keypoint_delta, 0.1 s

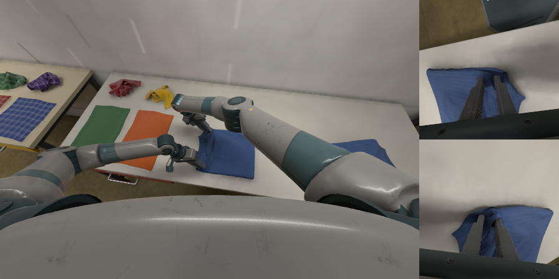R -7 767 467, 52 85 -8, 84 -53 -13, 22. L -44 767 243, 53 85 -8, -83 53 14, 22. Base. Head 0 62. Camera 1627, 0 88 47, 100 0 0

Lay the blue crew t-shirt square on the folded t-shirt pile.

R492496501499501500499501500 L492496501500499500500499500 B500500500
